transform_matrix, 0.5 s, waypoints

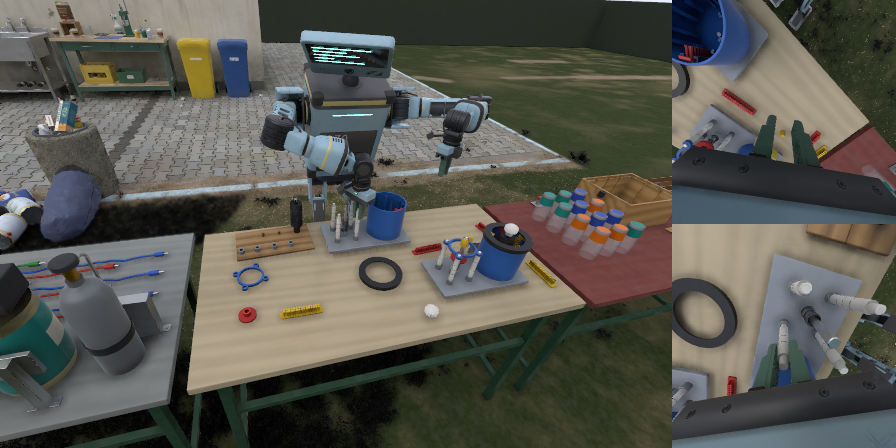R 460 -47 145, 0 1 -100, -88 -48 0, 15. L 408 313 271, 0 0 -100, -51 86 0, 23. Base. Camera 1400 -396 833, -77 22 -59, 24 97 4
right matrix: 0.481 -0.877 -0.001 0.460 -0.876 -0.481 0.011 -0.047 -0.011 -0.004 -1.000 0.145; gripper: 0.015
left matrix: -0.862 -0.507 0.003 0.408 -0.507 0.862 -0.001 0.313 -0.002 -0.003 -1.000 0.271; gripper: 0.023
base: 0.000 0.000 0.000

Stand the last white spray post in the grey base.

right matrix: 0.476 -0.880 0.001 0.459 -0.879 -0.476 0.012 -0.047 -0.010 -0.007 -1.000 0.131; gripper: 0.011
left matrix: -0.862 -0.507 0.003 0.408 -0.507 0.862 -0.002 0.313 -0.002 -0.003 -1.000 0.271
